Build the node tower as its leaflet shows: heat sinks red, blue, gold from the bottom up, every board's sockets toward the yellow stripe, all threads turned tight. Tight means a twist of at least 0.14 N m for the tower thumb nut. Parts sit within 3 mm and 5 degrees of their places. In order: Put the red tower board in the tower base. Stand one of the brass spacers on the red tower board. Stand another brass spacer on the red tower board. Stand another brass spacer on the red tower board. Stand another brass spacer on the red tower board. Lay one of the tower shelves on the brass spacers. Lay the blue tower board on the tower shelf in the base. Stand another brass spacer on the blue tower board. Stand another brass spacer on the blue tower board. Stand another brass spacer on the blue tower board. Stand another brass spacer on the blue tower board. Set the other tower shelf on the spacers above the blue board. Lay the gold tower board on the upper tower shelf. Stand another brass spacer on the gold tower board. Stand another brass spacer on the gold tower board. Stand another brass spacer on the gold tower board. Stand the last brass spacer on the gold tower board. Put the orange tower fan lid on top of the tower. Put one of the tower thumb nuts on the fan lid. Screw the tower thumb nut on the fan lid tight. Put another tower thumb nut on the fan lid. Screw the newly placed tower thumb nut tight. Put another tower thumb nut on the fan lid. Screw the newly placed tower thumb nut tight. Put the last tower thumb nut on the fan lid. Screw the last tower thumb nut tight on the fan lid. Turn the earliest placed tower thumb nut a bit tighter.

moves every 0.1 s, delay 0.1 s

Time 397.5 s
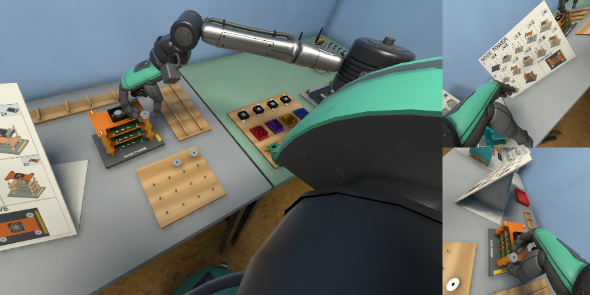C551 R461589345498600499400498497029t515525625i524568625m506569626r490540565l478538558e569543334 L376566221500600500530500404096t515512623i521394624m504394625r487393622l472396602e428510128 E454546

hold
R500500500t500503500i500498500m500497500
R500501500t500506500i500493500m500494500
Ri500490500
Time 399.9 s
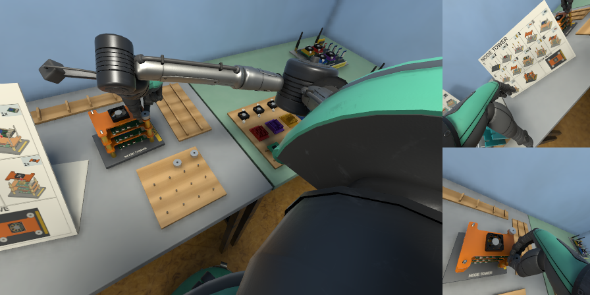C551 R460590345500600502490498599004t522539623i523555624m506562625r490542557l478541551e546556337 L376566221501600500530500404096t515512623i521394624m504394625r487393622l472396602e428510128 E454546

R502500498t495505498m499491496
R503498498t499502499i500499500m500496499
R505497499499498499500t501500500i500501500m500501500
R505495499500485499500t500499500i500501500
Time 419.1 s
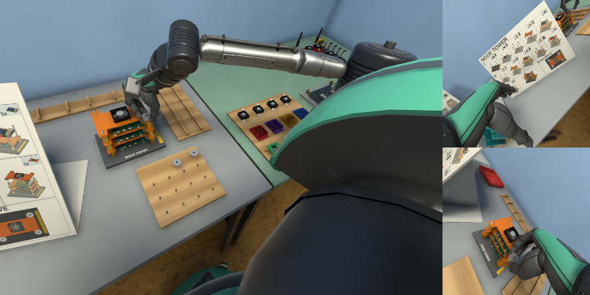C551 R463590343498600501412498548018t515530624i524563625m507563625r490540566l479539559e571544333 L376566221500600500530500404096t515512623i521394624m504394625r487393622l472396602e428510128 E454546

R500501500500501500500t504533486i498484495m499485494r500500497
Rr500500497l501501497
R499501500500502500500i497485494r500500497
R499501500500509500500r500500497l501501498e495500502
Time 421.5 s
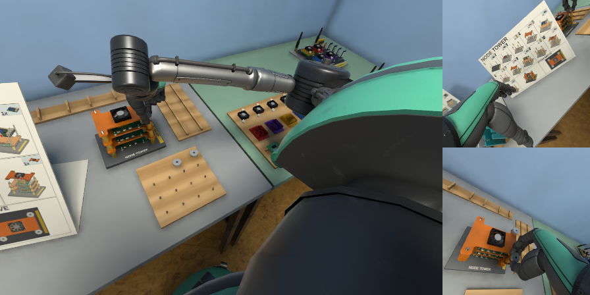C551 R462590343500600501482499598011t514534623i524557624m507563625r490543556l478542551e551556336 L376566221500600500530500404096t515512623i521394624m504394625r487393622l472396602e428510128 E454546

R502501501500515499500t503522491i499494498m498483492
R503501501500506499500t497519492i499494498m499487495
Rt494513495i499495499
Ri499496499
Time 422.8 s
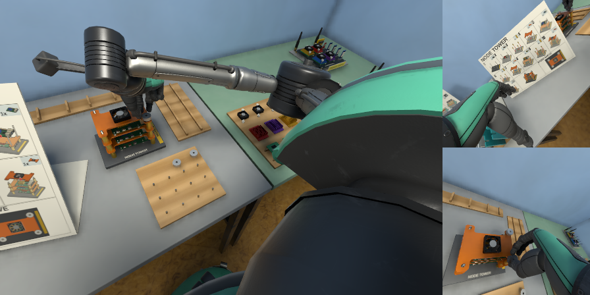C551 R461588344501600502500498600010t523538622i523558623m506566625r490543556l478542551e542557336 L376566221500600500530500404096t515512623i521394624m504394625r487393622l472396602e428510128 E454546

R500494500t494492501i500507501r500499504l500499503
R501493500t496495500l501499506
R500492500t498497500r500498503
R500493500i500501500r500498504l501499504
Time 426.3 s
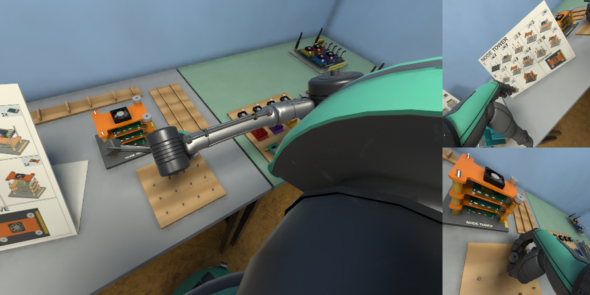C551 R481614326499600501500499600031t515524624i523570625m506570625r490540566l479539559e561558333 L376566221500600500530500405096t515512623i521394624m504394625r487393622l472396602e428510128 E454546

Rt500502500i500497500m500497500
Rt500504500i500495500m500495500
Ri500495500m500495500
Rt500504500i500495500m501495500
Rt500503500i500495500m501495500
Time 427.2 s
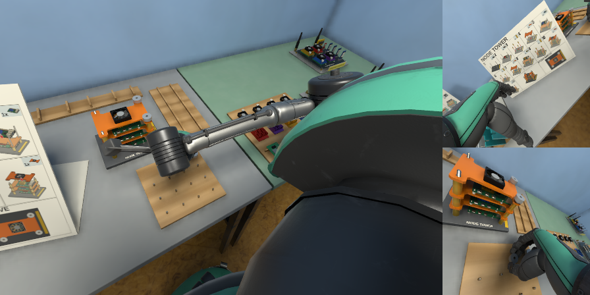C551 R481614326499600501500499600016t515529625i524560626m507560626r490540566l479539559e561558333 L376566221500600500530500404096t515512623i521394624m504394625r487393622l472396602e428510128 E454546

Rt501509497i499497498m499497497r500500498l500501498
Rt501513496i499496498m499495497r500500497l501500497
Rt501512497r500500497l501500497
Ri499494498r500500497l501500497
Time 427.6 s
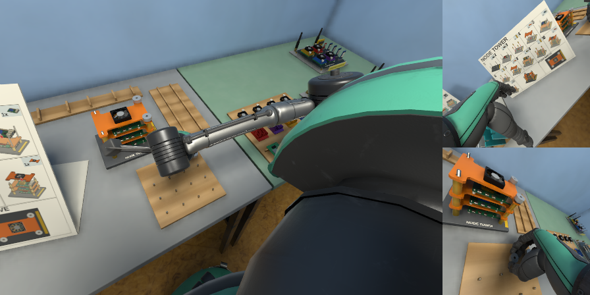C551 R481614326499600501500499600014t515531624i524560625m506559625r490540564l479539557e561558333 L376566221500600500530500404096t515512623i521394624m504394625r487393622l472396602e428510128 E454546

Rr500500497
Rr500500497l500500498
Rr500500497l500500498
R500498500
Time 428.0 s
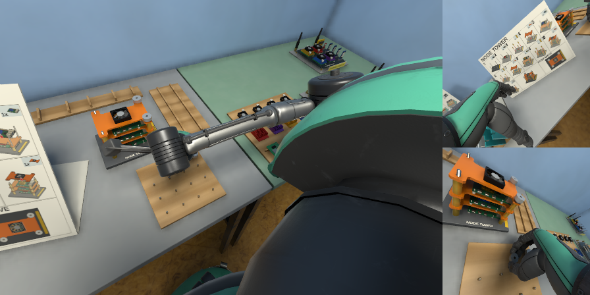C551 R481614326499600501500499600014t515531624i524560625m506559625r490540560l479539554e561558333 L376566221500600500530500404096t515512623i521394624m504394625r487393622l472396602e428510128 E454546

R500493500r500501498l500501498
R499487500500499500500
R493478501500496500500e494492505
R484472501500493500500t500510497r499501499l500501499e488492507
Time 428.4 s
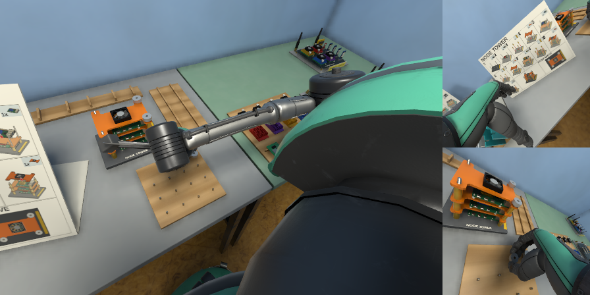C551 R481610326499600501499499600014t515531624i524560625m506559625r491541558l479540552e561557333 L376566221500600500530500404096t515512623i521394624m504394625r487393622l472396602e428510128 E454546

R471470502500488500500e480495507
R460471503500484500500e474497507
R456472504501482500500r500501499l500501499e472496506
R456473504501482500500
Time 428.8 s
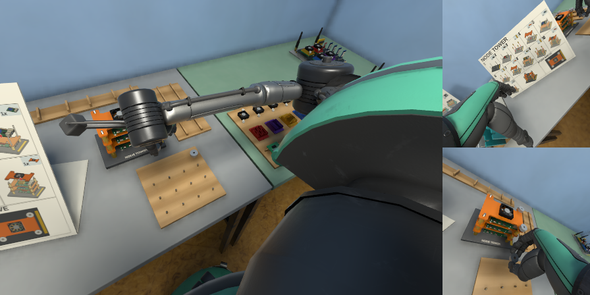C551 R467597327499600502480498598014t515531624i524560625m506559625r490541557l478541552e553555336 L376566221500600500530500404096t515512623i521394624m504394625r487393622l472396602e428510128 E454546

R456472504500481500500
R457473503500481500500
R460475503500483500500
R465480502500485501500
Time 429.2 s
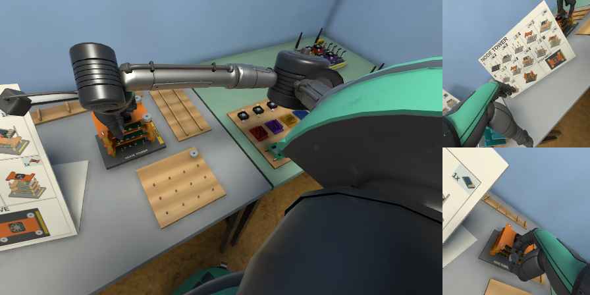C551 R449586329499600502454498589014t515531624i524560625m506559625r490542556l478542551e541553338 L376566221500600500530500405096t515512623i521394624m504394625r487393622l472396602e428510128 E454546

R477492502500490501500
R490503501
R498505500
R500502500
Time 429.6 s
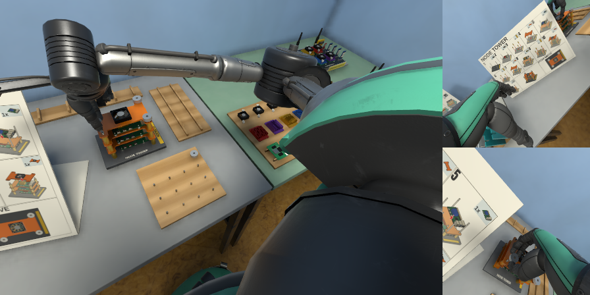C551 R440584330499600502444498583014t515531624i524560625m506559625r490542556l478542551e534552338 L376566221500600500530500404096t515512623i521394624m504394625r487393622l472396602e428510128 E454546

hold
hold
R500503501500499500500
R500507501
R501509501500500500500
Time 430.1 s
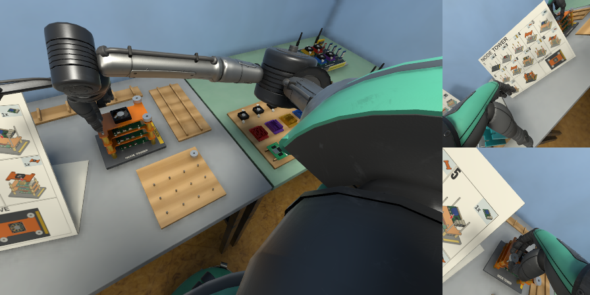C551 R440584330499600502443498582014t515531624i524560625m506559625r490542556l478542551e534552338 L376566221500600500530500405096t515512623i521394624m504394625r487393622l472396602e428510128 E454546

R501507500
R500504500
hold
hold
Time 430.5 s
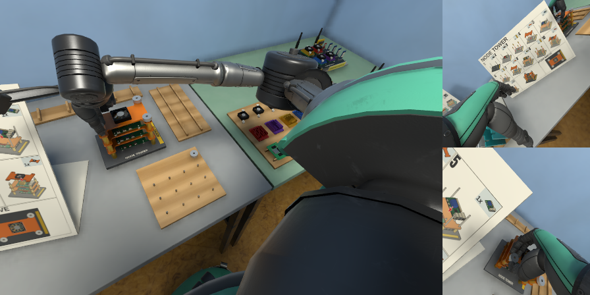C551 R440587330499600502443498582014t515531624i524560625m506559625r490542556l478542551e535553338 L376566221500600500530500404096t515512623i521394624m504394625r487393622l472396602e428510128 E454546

hold
R501502500
R501505500
R501506500e501499501
R500505500
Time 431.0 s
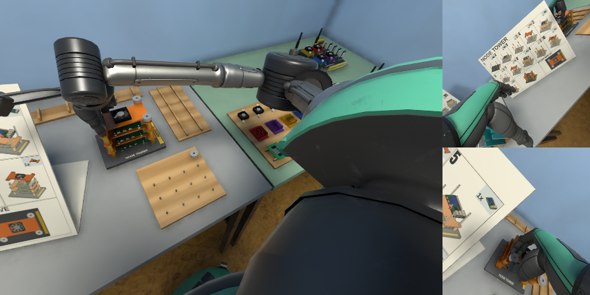C551 R440589330499600502443498582014t515531624i524560625m506559625r490542556l478542551e535554338 L376566221500600500530500404096t515512623i521394624m504394625r487393622l472396602e428510128 E454546

R500503500t499510497i499494498m501496499r500501499
hold
hold
R500500499500511500500
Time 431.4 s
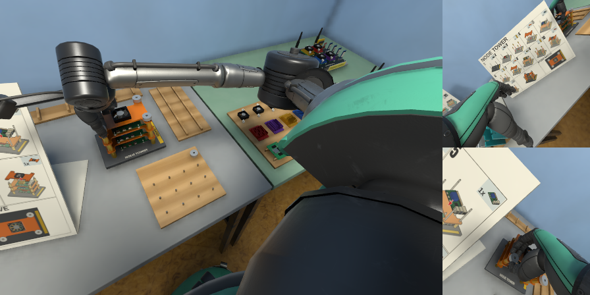C551 R440589330498600502443498582014t514530624i524560625m506559625r490543556l478542551e536553338 L376566221500600500530500404096t515512623i521394624m504394625r487393622l472396602e428510128 E454546

R500500499499522499500
R500500499499527499500
R500500499500526500500t503510498
R500500499500516500500
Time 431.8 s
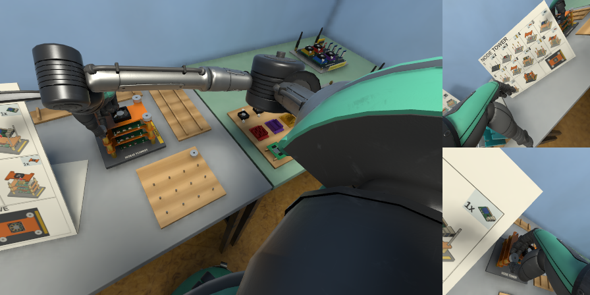C551 R441589330500600501466499594014t512531623i524560625m507560626r490543556l478542551e529555336 L376566221500600500530500404096t515512623i521394624m504394625r487393622l472396602e428510128 E454546

hold
hold
hold
Rt503507498i499495499m499495498
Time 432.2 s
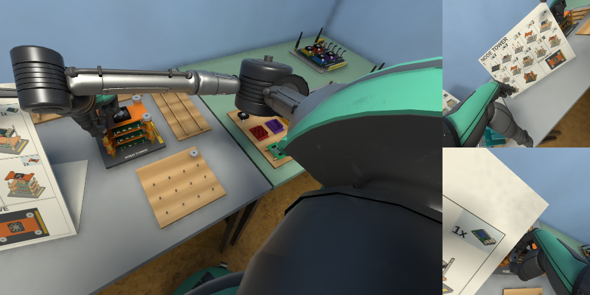C551 R440589330500600502479498598014t513531624i524560625m507561626r490543556l478542551e525556335 L376566221500600500530500404096t515512623i521394624m504394625r487393622l472396602e428510128 E454546

R500500499500498500500t501502500i500498500m500498500
R500499499500485500500t500499500i500501500m500501500e515493505
R501498500500470500500t500499500m500501500
R501497500500459500500t500498500i500502500m500502500
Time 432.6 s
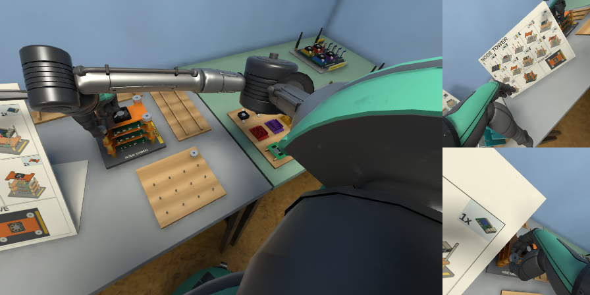C551 R440589330500600501465499594017t513530624i524561626m507562626r490543556l478542551e527555336 L376566221501600500530500404096t515512623i521394624m504394625r487393622l472396602e428510128 E454546

R501496500500453500500t500497500i500502500m500502500
R500496500500450500500t500495500i500506500m500507499r500499501l500499501
R500497501499450500500t501497500i500506500r500499502
R501498501499450501500t501498500m500504499r500499505l501498505e525487501
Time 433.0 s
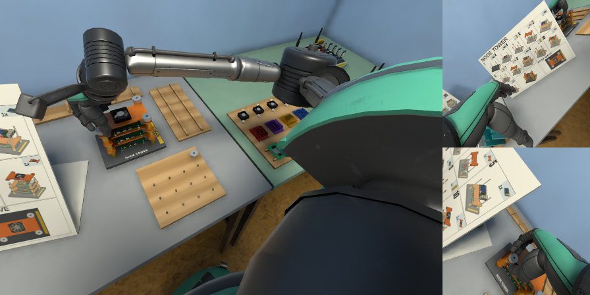C551 R440588329500600501413499550025t513526624i524565625m507567626r490542556l478542551e543551338 L376566221501600500530500404096t515512623i521394624m504394625r487393622l472396602e428510128 E454546

R501498501499450501500t501499500r500499504l500499503
R501499502499450501500r500499507l501499506
R500500502499450501500t501500500
R499501501499450501500r500499504l501499504
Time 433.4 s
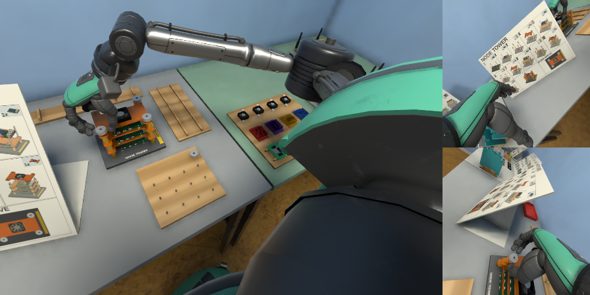C551 R441588330499600500402499479029t514525624i524568626m507569625r490541563l479540557e549548339 L376566221500600500530500405096t515512623i521394624m504394625r487393622l472396602e428510128 E454546

R499502500499451500500r500500502
R500501500499455500500
R500501499500462500500
R500501500500477501500
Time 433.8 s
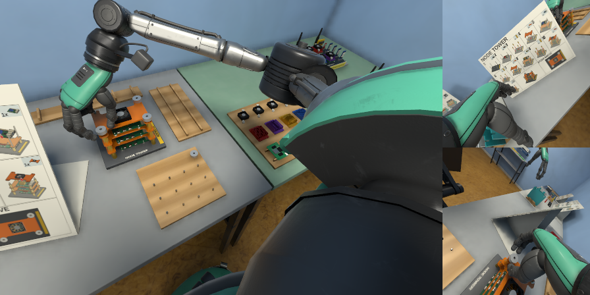C551 R441589330499600497437498422029t515525624i524568626m507569625r490540566l479539559e537550339 L376566221500600500530500404096t515512623i521394624m504394625r487393622l472396602e428510128 E454546

R500500500500491500500
hold
hold
hold
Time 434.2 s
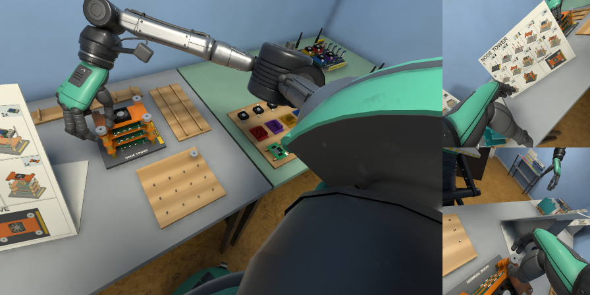C551 R441589330499600497449498414029t515525624i524568626m507569625r490540566l479539559e531551338 L376566221500600500530500405096t515512623i521394624m504394625r487393622l472396602e428510128 E454546

hold
R500500501t500504500i500494500m499495500
R500501502500501500500
Ri500494500m500495500
R500500501500503500500t500503500m500496500
R500499500500515500500t500503500
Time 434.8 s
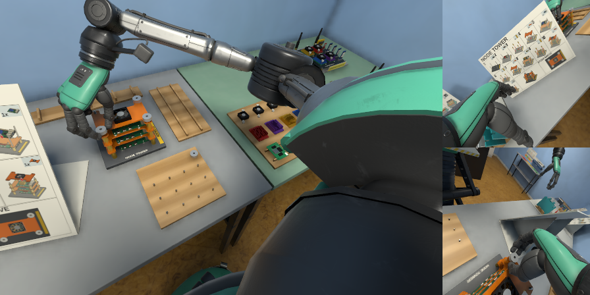C551 R441589330500600497448498414020t515529624i524563626m506564625r490540566l479539559e531551338 L376566221500600500530500405096t515512623i521394624m504394625r487393622l472396602e428510128 E454546

R501500500501530500500t500499500i499498499m499500500e529497503
R501500500501541500500t501503499i499496499m500499499r500500499
R501500500501547500500t501508498i499494498m500497498r500500497l500500498
R500500500500548501500t501510497i499494498m500496498l501500497
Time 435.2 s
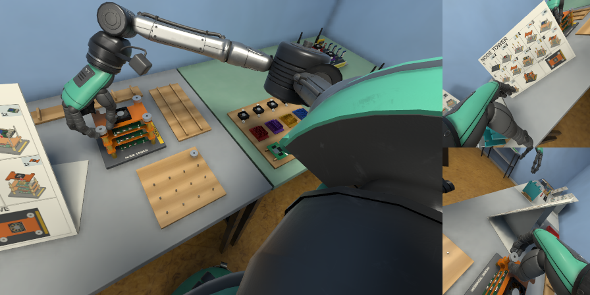C551 R441589330500600499420499440017t515530624i524561625m506563625r490540566l479539559e541550339 L376566221501600500530500404096t515512623i521394624m504394625r487393622l472396602e428510128 E454546

R500500500500548501500t501508498r500500497
R500500500500549501500t501508498i499494498m500496499r500500497l501500497
R499500500500550500500
R499500500500551500500r500500497l500500498
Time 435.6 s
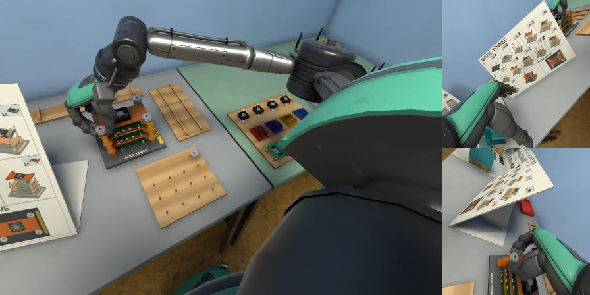C551 R441590330499600500400499506014t515532623i524560625m506561624r490540562l480539556e550548339 L376566221500600500530500404096t515512623i521394624m504394625r487393622l472396602e428510128 E454546

R499500500500551500500r500500497l500500498e473507500
R499500500501551501500
R499500500501550500500r499501498l500501498
R499500500500546500500
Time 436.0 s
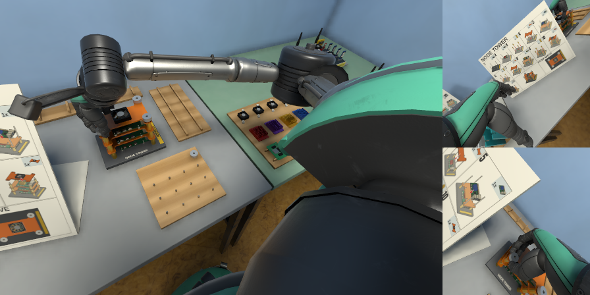C551 R441590330499600501431499572014t515532624i524560625m506561624r491540559l479539553e540552338 L376566221500600500530500405096t515512623i521394624m504394625r487393622l472396602e428510128 E454546

R499500500500539499500e460507493
R499500500500525499500t503508498i499495499r500501499l500501499
hold
R500499500500502499500
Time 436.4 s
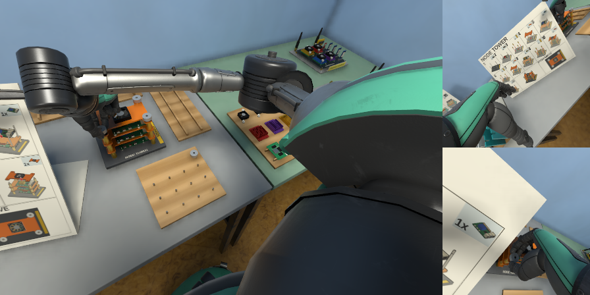C551 R440590330499600501478498598013t514532624i524559625m506561624r490541557l479540552e526555336 L376566221501600500530500404096t515512623i521394624m504394625r487393622l472396602e428510128 E454546

Rt503507498i499496499m500497499r500501499l500501499
Rt503505499i499497499m500498499
R500500500500498500500t502503500i499498500m500499500
R500499500500486500500t501501500i500499500l500500501
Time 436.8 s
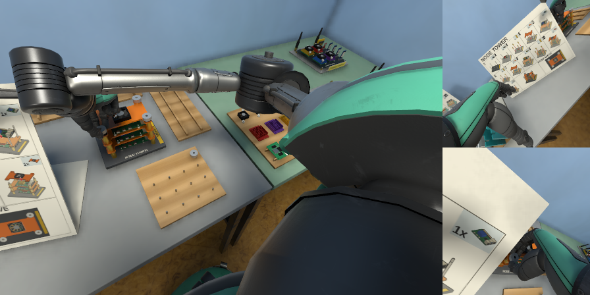C551 R440589330500600502480498598014t515532624i524560625m506561625r490542556l478542551e525555336 L376566221500600500530500404096t515512623i521394624m504394625r487393622l472396602e428510128 E454546

R500498500500471500500t500500499i501500500m500501500r500499501l500499501
R500497500500459500500t500499500i500501500
R501496500500453500500t499499500i500502500m500502500
R501496501500451500500t499498500i500503500m500503500e541485504
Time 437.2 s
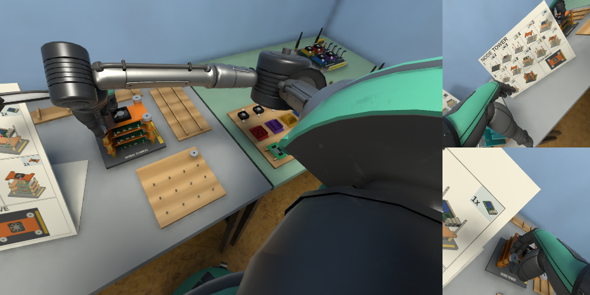C551 R440589330499600501446498584017t515530624i525560626m506562625r490541557l478541552e534553338 L376566221501600500530500404096t515512623i521394624m504394625r487393622l472396602e428510128 E454546

R501497501499450500500t499497500i500504500m500504500
R501498501499450500500i500506500r500500502l501500501
R501499501499450500500t500499500m500502500l501499504
R500500502499450500500t501499500m500502500r500499505l501499503
